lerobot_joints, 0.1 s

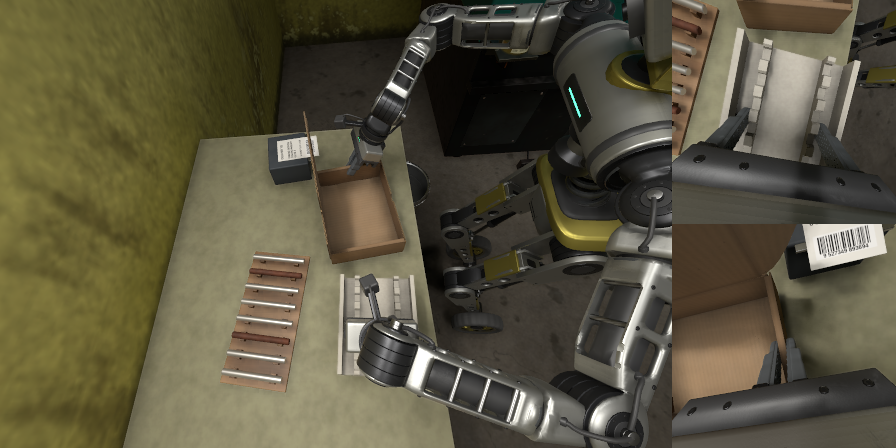R joints 78 25 -89 96 -122 73 59, 522 -43 56, 41 11 -90, 26 -96 0, 9. L joints 43 63 -28 90 -91 101 -69, 437 373 109, 2 -34 -94, -100 -6 0, 89. Torso joints 386. Base. Camera 462 485 723, 11 -47 -88, -99 -10 -7
{"right_j1.pos": 78.4, "right_j2.pos": 25.2, "right_j3.pos": -89.3, "right_j4.pos": 95.5, "right_j5.pos": -122.4, "right_j6.pos": 72.9, "right_j7.pos": 59.2, "right_grip.pos": 8, "left_j1.pos": 42.5, "left_j2.pos": 63.4, "left_j3.pos": -27.5, "left_j4.pos": 89.8, "left_j5.pos": -90.7, "left_j6.pos": 101.0, "left_j7.pos": -69.2, "left_grip.pos": 81, "t1.pos": 385.6, "forward.pos": 0.0, "left.pos": 0.0, "turn_left.pos": 0.0}

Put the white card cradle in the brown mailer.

{"right_j1.pos": 77.7, "right_j2.pos": 31.5, "right_j3.pos": -89.2, "right_j4.pos": 103.5, "right_j5.pos": -124.4, "right_j6.pos": 75.4, "right_j7.pos": 65.1, "right_grip.pos": 8, "left_j1.pos": 43.4, "left_j2.pos": 59.7, "left_j3.pos": -29.4, "left_j4.pos": 96.5, "left_j5.pos": -91.9, "left_j6.pos": 100.2, "left_j7.pos": -60.3, "left_grip.pos": 79, "t1.pos": 385.7, "forward.pos": -0.2, "left.pos": 0.1, "turn_left.pos": 0.0}
